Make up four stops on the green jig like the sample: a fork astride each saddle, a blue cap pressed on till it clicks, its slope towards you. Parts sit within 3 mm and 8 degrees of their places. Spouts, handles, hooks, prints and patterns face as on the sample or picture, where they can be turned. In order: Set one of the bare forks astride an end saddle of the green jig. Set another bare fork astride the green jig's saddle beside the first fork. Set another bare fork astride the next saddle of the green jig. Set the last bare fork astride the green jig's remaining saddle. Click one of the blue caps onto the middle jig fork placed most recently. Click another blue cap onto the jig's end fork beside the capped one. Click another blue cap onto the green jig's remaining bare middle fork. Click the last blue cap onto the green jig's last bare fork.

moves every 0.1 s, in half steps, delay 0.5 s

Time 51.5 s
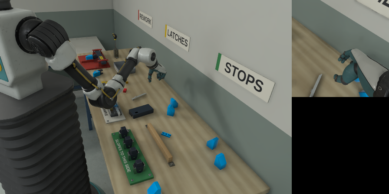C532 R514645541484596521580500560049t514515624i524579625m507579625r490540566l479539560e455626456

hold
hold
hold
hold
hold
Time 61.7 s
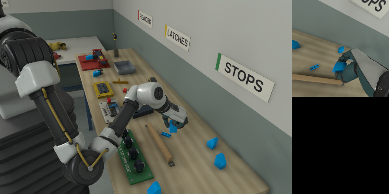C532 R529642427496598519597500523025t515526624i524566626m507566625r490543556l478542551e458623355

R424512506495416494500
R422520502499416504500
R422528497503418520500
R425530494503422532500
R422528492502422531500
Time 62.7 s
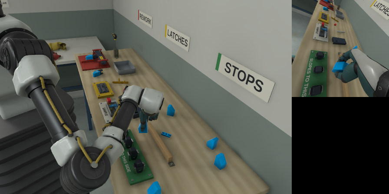C532 R496648430481598499499501600025t516526624i524566626m507566625r490543556l478542551e467607340

R499498502499498502500
hold
R499498502
hold
R499502502500504503500
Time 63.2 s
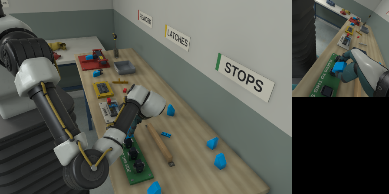C532 R484652428476597491463500593025t515526624i524566626m507566625r490543556l478542551e463615346

R500508503499504504500
R500516503
R500520503
R499522502
R499520502
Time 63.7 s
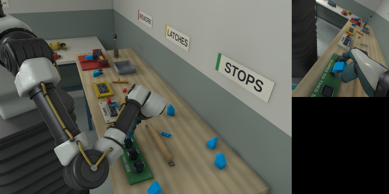C532 R484652428475596491463499593025t515526624i524566626m507566625r490543556l478542551e463615346

R499516502
R498508503
R499502502
R499500502
hold
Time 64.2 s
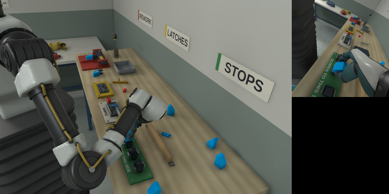C532 R485657428473596490464499593025t515526624i524566626m507566625r490543556l478542551e460618349

hold
R497512500t503532488i498483494m499485494
R496524499t505542480i497477491m499480491
R496532499t505543479m499479491
R496534499i497477491m498479490
R496534499
Rt505544479
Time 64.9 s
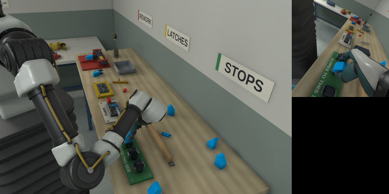C532 R484658428474596491464499593025t515526624i524566626m507566625r490543556l478542551e459619349

R497532498
hold
hold
R497510498t504541483i496481494m501483494
R498490499t504537485i497483494m501485494
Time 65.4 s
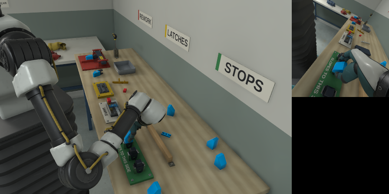C532 R484659428474596491463499593024t515525624i525564624m505564623r490543556l478542551e458621351

R500478500t503535487i497484495m501485495
R499468502t503532488m500485494
R499472502t503531489i497484495m499485494
Rt503530490i498484495m499485494
Rt503529490i498485495m499486494
hold
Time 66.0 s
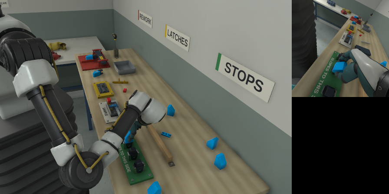C532 R484658428473596490464499593025t515525624i524565625m506565625r490543556l478542551e460619349

hold
R499498502t503528490
Ri498486495
R499498502
hold
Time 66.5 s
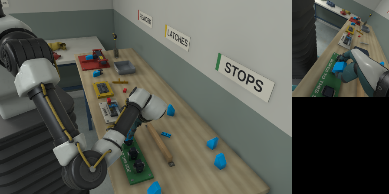C532 R484655428474596491464499593025t515525624i524565625m506565625r490543556l478542551e462617348

hold
R499508502
R499518502
R499522502
R499516502t503521494i498490497m499490496
R499508502t501507499i499496499m500496499
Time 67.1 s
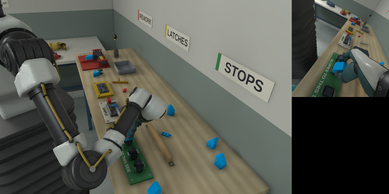C532 R484655428473596491464499593025t515525624i524565625m506565625r490543556l478542551e462617348

Rt500499500i500501500m500501500
Rt499497500i500503500m500503500
Rt500496499i500505500m500505500
Rt500494500i500508500m500509500r500499502l501498502
Rt500497500i500506500m500506500r500498506l500499503
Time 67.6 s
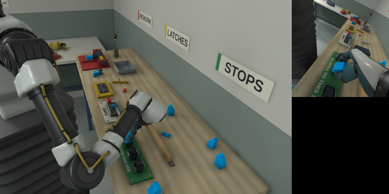C532 R484659428473596491464499593026t516524624i524565625m506565625r490543556l478542551e459620350

Ri500503500r500499504l501498505
Rt500501500
Rr500500502l500500502
Rl500500502
Rr500500502
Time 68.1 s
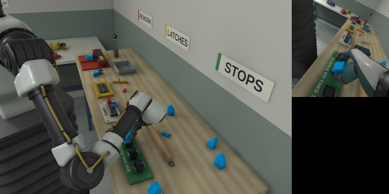C532 R485659428473596490464499593041t515518624i524574625m506574625r490541559l478540553e459620350

Rr500500502
Rr500500502l501500502
R499490502t500497500i500503500m500503500r500500502
R499474502
R500452503t500496500i500504500m500504500r500499501
R503432502501502498500r500499501
R522436504501510498500
R551456505501522496500
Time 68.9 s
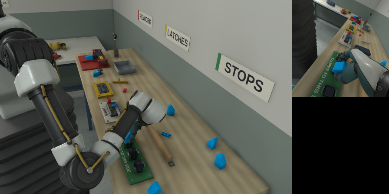C532 R484659428473596490464499593041t515519624i524574625m506575625r490541564l479539559e459620349

R582478506502534494500
R604492507502544491500
R617498507501550488500
R620498509501552488500
R620496509501550488500
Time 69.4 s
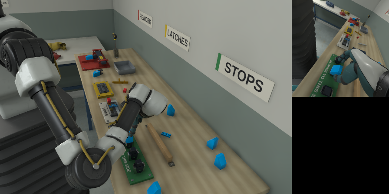C532 R487647428474596492468499595049t515515624i524579625m506579625r490540566l479539559e468609343

R620498509498550489500
R622500510497550488500
R619506511496552489500
R620514512496552489500
R620524509494552488500
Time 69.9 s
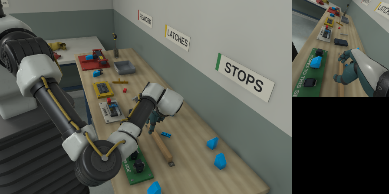C532 R513646429480598501504499600049t515515624i524579625m506579625r490540566l479539560e473605344

R620530509494550488500
R619534511493552490500
R618534512493550490500
R615534513490550490500
R596528511492542491500
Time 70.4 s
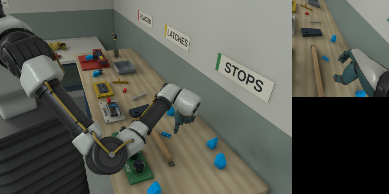C532 R543648431489599505544500590049t515515624i524579625m506579625r490540566l479539560e476614361

R566518509492530494500
R534508505495516496500
hold
R499498502500502497500
hold
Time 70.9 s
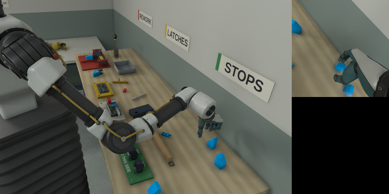C532 R572656432498600502577500564049t515515624i524579625m506579625r490540566l479539560e482614387

hold
hold
hold
R496496499
hold
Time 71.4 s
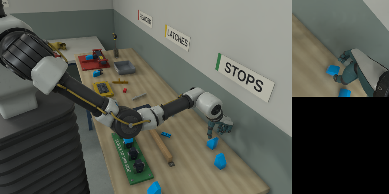C532 R579658433500600500583500556050t515515624i524579625m506579625r490540566l479539560e484612393

R495494496
hold
hold
R497496500
R497500500t500501500
R497516500i500499500m500499500
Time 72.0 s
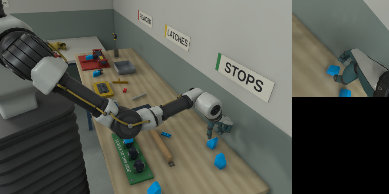C532 R579658433500600500583500556050t515515624i524579625m506579625r490540566l479539560e484612393

R496534502i500500501m500501500
R494546501500502500500t500506500i500497500m500498500r500500499
R494546501t500502500i500498500m500497500r499500500
R496538499t500508499i500496499m500496499r500500499l500500499
R496526499t500499500i500499500m500499500r500500501l500499500
R496512499
